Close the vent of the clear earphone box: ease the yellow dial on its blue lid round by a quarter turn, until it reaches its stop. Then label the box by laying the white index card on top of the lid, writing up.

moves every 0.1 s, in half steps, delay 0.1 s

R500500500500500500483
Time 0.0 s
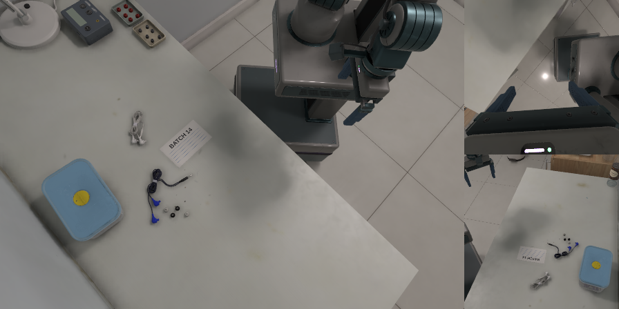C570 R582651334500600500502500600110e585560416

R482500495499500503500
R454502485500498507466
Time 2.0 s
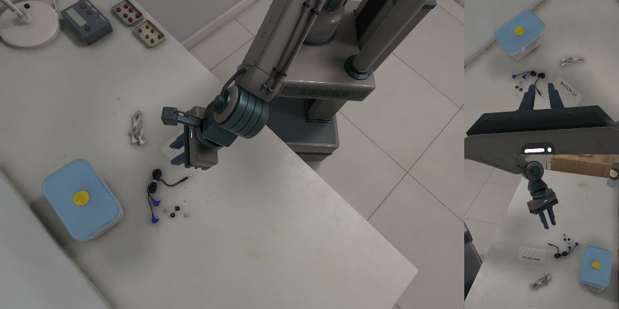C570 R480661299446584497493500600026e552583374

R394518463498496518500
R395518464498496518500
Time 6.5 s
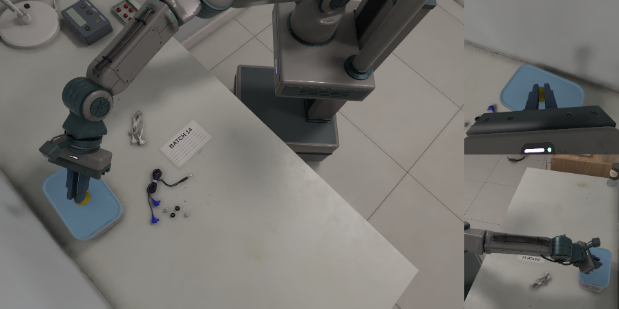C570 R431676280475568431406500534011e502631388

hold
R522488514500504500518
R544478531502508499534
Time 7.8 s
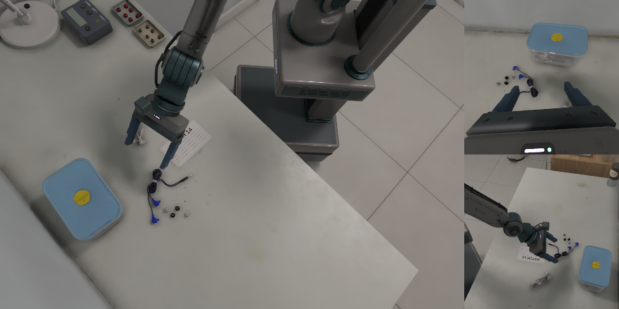C570 R471680310460572444419500558093e538579394

R568538548503514498500
R560540544503512498500
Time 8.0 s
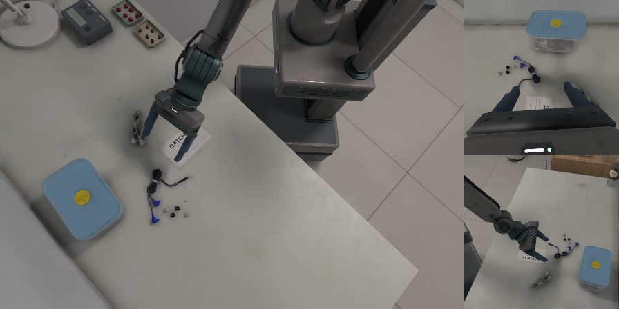C570 R478683316457573447422500563093e548576389

R549540537503512498500
R536536529503510498500
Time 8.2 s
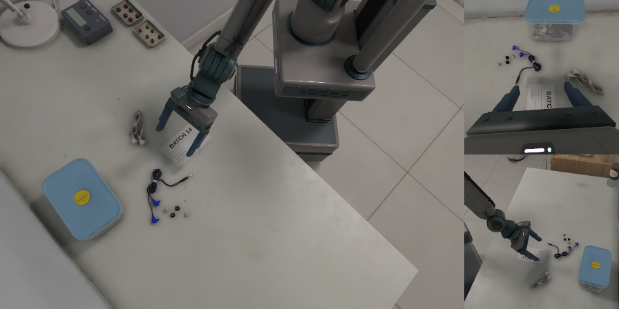C570 R485688320455573449425500566093e554576385

R520522516
hold
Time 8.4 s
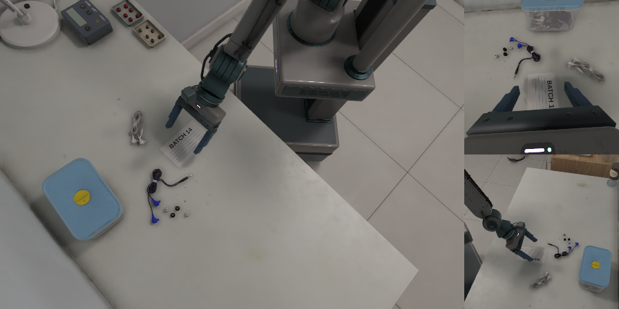C570 R488691323454574451428500569093e556576383

hold
hold
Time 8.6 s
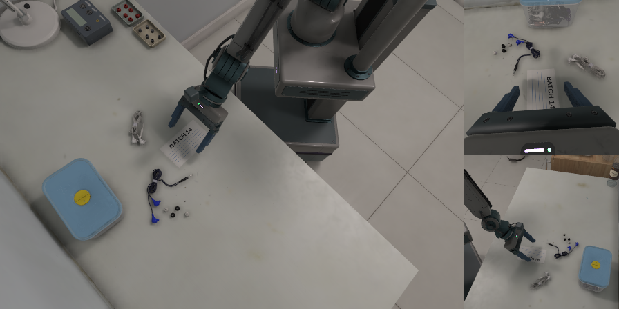C570 R488691323454574452428500569093e556576382

hold
R500500500
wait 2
R498514497500502500500
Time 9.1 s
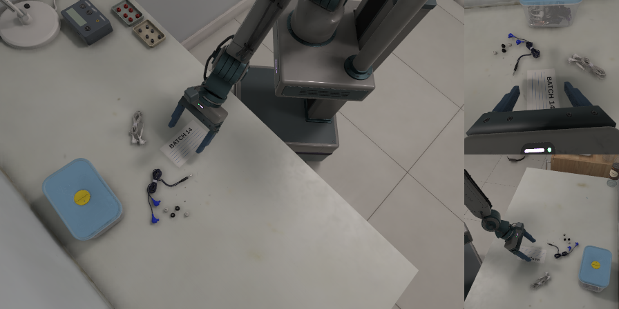C570 R488692323454574452428500569093e556576382

R493528493
R493530493
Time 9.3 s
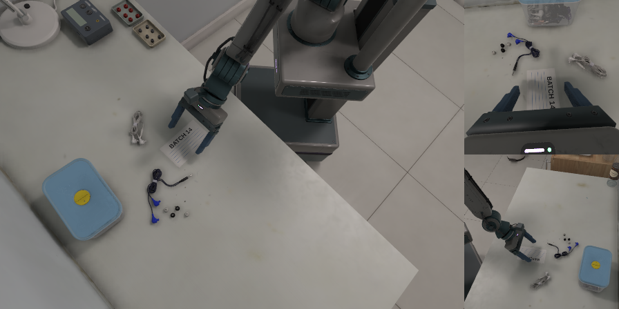C570 R488695322454575452428500569093e555578380

R494522499
R498516501
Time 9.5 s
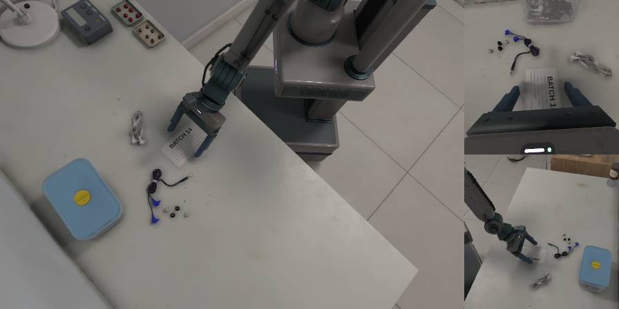C570 R487697322454575452428500570093e554580378

R500512500
R500508500
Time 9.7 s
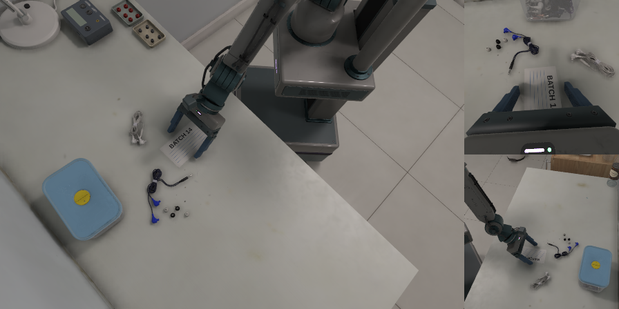C570 R487698322454575452428500570093e553580377

R500506500
R500504500
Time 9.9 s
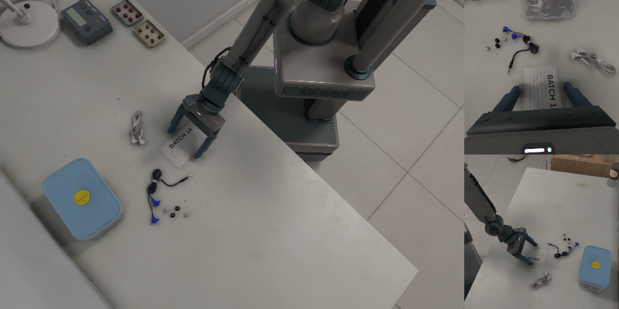C570 R487699322454574452428500570093e553581376

R500502500500500500481
hold
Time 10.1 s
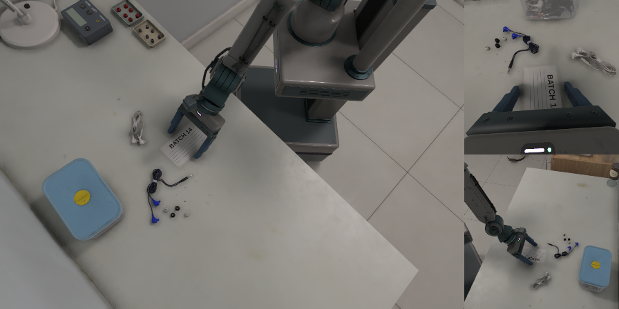C570 R487699322454574452428500570091e553581376

hold
hold
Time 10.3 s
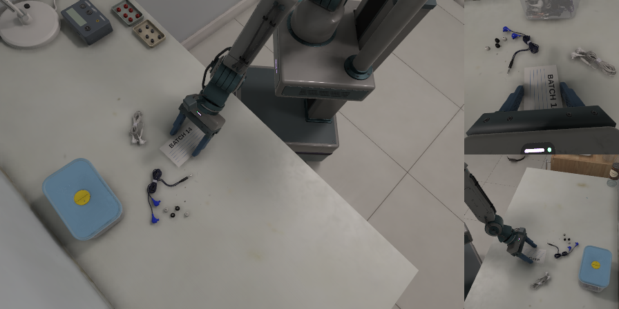C570 R487699322454574452428500570076e553581376

R500500500
R500490500500500500497
R500476500
